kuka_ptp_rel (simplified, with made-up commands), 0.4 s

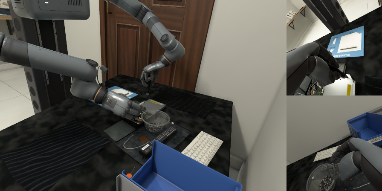R joints 37 44 -73 97 152 32 -18, 552 -1 627, 30 81 -50, 94 -35 1, 8, tips 17 29 123, 25 63 125, 6 44 75, -13 40 66. L joints 33 58 -53 92 102 -87 -113, 423 256 616, -2 -4 -100, 79 61 -5, 8, tips 16 -34 123, 25 -58 124, 6 -59 124, -14 -43 56. Torso joints 527. Base. Camera 883 -468 960, -50 74 -44, 81 59 7

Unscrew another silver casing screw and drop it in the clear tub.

R: PTP_REL {A1 0.03, A2 -0.06, A3 -0.03, A4 -0.05, A5 0.03, A6 0.03, A7 -0.04}
L: PTP_REL {A1 5.62, A2 -5.00, A3 -7.69, A4 0.50, A5 -10.68, A6 -11.73, A7 -22.03}
L: GRIP(0.0)
